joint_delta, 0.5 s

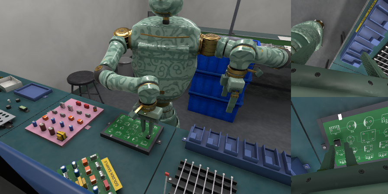R joints 80 6 -70 76 111 -127 123, 527 -1 53, 0 0 -100, -23 -97 0, 23. L joints 97 69 -72 122 144 -130 12, 405 311 171, -1 0 -100, 100 1 -1, 110. Torso joints 285. Base. Camera 1070 101 574, -82 -17 -54, -21 98 2

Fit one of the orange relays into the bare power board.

R490657523639570460507511 L501500500500501499501500 B500500500
